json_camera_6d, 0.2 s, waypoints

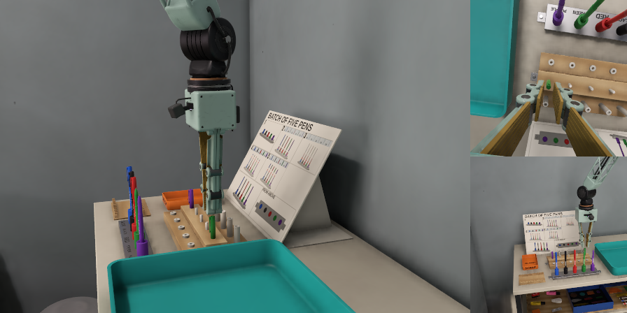R -50 97 984, 1 98 21, -30 -20 93, 19. Camera 1223, -1 -98 -21
{"arm": {"position": [-0.050, 0.097, 0.984], "rotation": [-0.952, 0.077, -0.295, -0.304, -0.196, 0.932], "gripper": 0.019}}

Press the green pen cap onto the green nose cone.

{"arm": {"position": [-0.049, 0.115, 0.988], "rotation": [-0.952, 0.078, -0.294, -0.304, -0.195, 0.932], "gripper": 0.019}}
